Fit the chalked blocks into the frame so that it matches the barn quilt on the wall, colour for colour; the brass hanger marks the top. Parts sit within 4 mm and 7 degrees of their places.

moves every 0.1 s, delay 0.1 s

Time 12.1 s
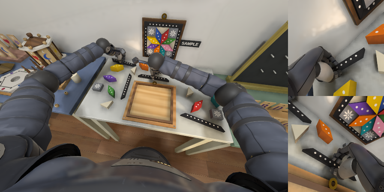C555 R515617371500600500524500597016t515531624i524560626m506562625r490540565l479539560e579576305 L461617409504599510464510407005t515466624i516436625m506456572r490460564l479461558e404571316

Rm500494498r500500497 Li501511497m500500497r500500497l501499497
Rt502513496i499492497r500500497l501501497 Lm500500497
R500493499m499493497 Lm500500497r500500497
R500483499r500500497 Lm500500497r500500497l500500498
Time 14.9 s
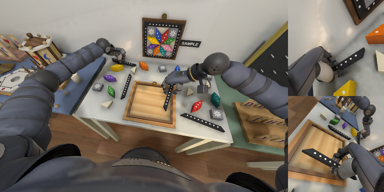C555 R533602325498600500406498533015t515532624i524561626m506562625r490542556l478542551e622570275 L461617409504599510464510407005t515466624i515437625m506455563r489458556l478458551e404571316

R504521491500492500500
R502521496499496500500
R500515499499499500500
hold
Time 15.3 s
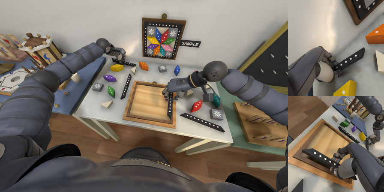C555 R534609322498600500403498523015t515532624i524561626m506562625r490542556l478542551e622573272 L461617409504599510464510407005t515466624i515437625m506455563r489458556l478458551e404571316

hold
hold
hold
R500503501500499500500
R500507501499498501500
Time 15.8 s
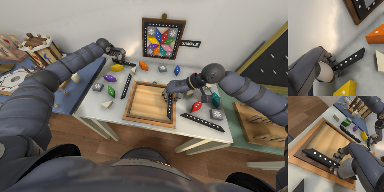C555 R534611322498600499403498524015t515532624i524561626m506562625r490542556l478542551e622574272 L461617409504599510464510407005t515466624i515437625m506455563r489458556l478458551e404571316

R500507500499498501500t503513496r500501500
R500504500
R500502500
R500502500
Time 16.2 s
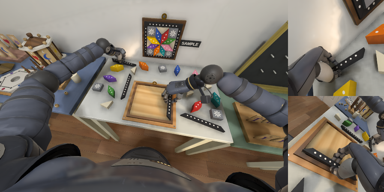C555 R534613322497600498402497521015t516532624i524561626m506561625r490543556l478542551e622575272 L461617409504599510464510407005t515466624i515437625m506455563r489458556l478458551e404571316

Re501498500
hold
hold
R500501499
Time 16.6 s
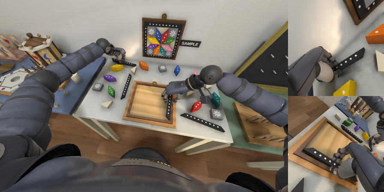C555 R534614322497600499402497521015t516532624i524561626m506561625r490543556l478542551e622574272 L461617409504599510464510407005t515466624i515437625m506455563r489458556l478458551e404571316

R500500499
R500495500
R500490500
R500492500t500513496i499492497
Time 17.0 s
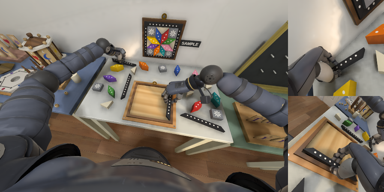C555 R534613322497600498402497521015t516532624i524561626m506561625r490543556l478542551e622574272 L461617409504599510464510407005t515466624i515437625m506455563r489458556l478458551e404571316

R500496500
hold
hold
R499503500500499499500
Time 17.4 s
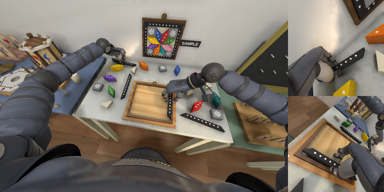C555 R534611322497600498402497521014t515532624i524560625m506561625r490543556l478542551e622573273 L461617409504599510464510407005t515466624i515437625m506455563r489458556l478458551e404571316

R499507500500498498500
R499507500
R500504500
R500502500
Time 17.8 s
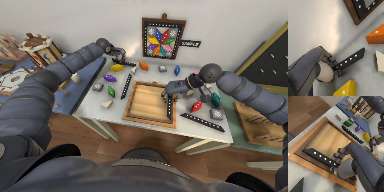C555 R534613322499600498402499520014t515532624i524560625m506561625r490543556l478542551e621574273 L461617409504599510464510407005t515466624i515437625m506455563r489458556l478458551e404571316

R500502500
R500502500
hold
hold
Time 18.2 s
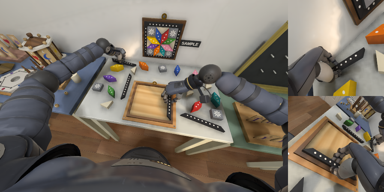C555 R534614322499600498402499520015t515532624i524561625m506561625r490543556l478542551e621575273 L461617409504599510464510407005t515466624i515437625m506455563r489458556l478458551e404571316

hold
Rt501507498i499496499m500497499 L500493500
Rt499500500i500499500m500499500 L500485500
Rt500499500i500502500m500502500 L501476499
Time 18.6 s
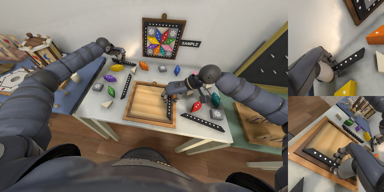C556 R534614322499600498402499520015t515531624i524561626m506561625r490543556l478542551e621575273 L461616409504599510464510407005t515466624i515437625m506455563r489458556l478458551e404571316

Rt500497500i500503500m500503500 L502471497t501490497r500499500
Rt500497500i500504500m500504500 L507470491500499500500
R500498499t500493500i500509500m500508500r500499502l500499501 L514473484500498500500
R500491499t500492500i500509500m500508500r500500504l500500503 L523479475500497500500e496491500
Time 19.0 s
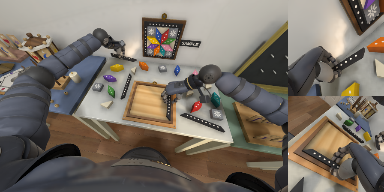C555 R534614322499600498402499520022t515528624i524564626m507565625r490543556l478542551e621575273 L463604406504599510465511407005t515466624i515437625m506455563r490457556l478458551e403567316

R500482500t500494500r500499505l500499504 L530485468500497500500e497492500
R502474498500498500500m500503500r500499503l501497504 L534490463500496500500e501498501
R505472496500494500500r500497504l501498505 L535494461500496500500e506502503
R511479493500489500500r500498504 L536497461499496500500e510504505
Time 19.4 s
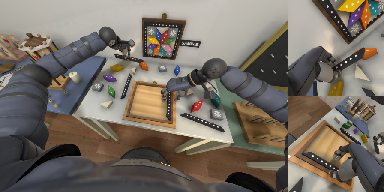C555 R534606321498600498402499518036t515521624i524572626m507572625r490542561l478539555e622572274 L476598392503599511470511405005t515466624i515437625m506455563r490457556l478458551e402564316

R515488489500484500500r500499504 L537499461499496500500e513503507
R518494487500482500500l501500502 L538500460499496500500e517502509
R518496487500481500500r500500502 L537500460500496500500
R518497488500481500500 L537501460500496500500
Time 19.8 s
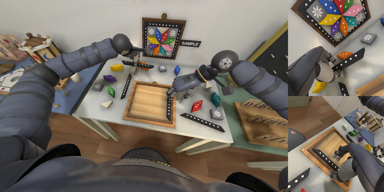C555 R541601317499600499400499495037t515521624i524573626m507572625r490540565l479539559e623569273 L491597376503599510476511403005t515466624i515437625m506455563r490457556l478458551e407565319

R518498488500481499500 L537504459499496500500
R518499487500482499500 L537506459499496500500
R518500487500482500500 L536509461500497500500
R518500487500481500500 L531514467500497500500
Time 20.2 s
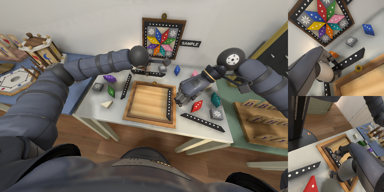C555 R548600311500600499405499468037t515521624i524573626m507572625r490540566l479539560e625568270 L507599358502599510482511402005t515466624i515437625m506455563r490457556l478458551e419569323

R517500488500481500500e502495498 L524519475e525510503
R517500488500482499500 L513522486499499500500
R517500488500482499500 L503519495
R517501487500481500500 L499512499
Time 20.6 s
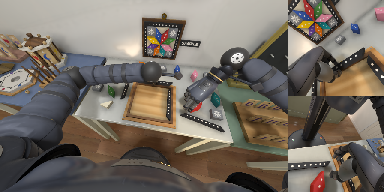C555 R556600306500600499418500443037t515521624i524573626m507572625r490540566l479539560e626567268 L515607349502599510485510402005t515466624i515437625m506455563r490457556l478458551e430573325

R517502487500481500500
R518502487500481499500
R518503487500482499500
R517504487500482500500
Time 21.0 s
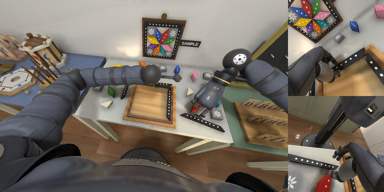C555 R563601301500600500437500422037t515521624i524573626m507572625r490540566l479539560e627567267 L515610349502599510485510402005t515466624i515437625m506455563r490457556l478458551e429575324

R516507488500482500500e504496494
R513514491500486500500e504493495
R509520494500491499500e503498495
R505522497e501504496
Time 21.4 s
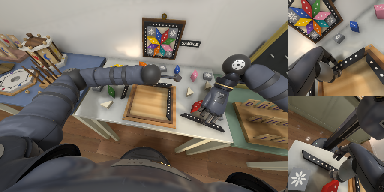C555 R570606296500600500456500410037t515521624i524573626m507572625r490540566l479539560e629565264 L515609349502599510485510402005t515466624i515437625m506455563r490457556l478458551e429575324

R501519499500499500500
R500511500
hold
hold
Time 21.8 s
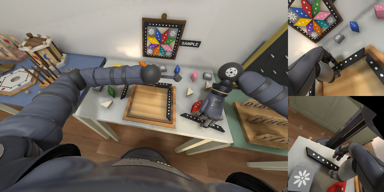C555 R570612296500600500458500409037t515521624i524573626m507572625r490540566l479539560e629567263 L515609349502599510485510402005t515466624i515437625m506455563r490457556l478458551e429575324

hold
R500507500t500506500i500494500m500496500 L501503500
R500513500 L501507500500501501500
R499513499i500494500m500496500 L501508500
R499509499t500505500i500494500m500496500 L500506500500501500500
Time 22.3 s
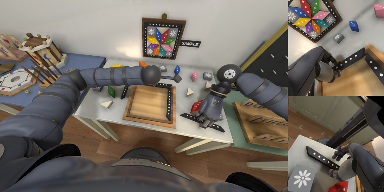C555 R570615296500600500458500409030t515525625i524568626m507570625r490540566l479539560e629568263 L515611349502599510484510402005t515466624i515437625m506455563r490457556l478458551e429576324

Rt500504500i500494500m500496500 L499504499
R500501500t500504500i500494500m500496500 L499503498
Rt500504500i500494500m500496501 L500502498
Rt500500499i500498500m500496501 L500501498
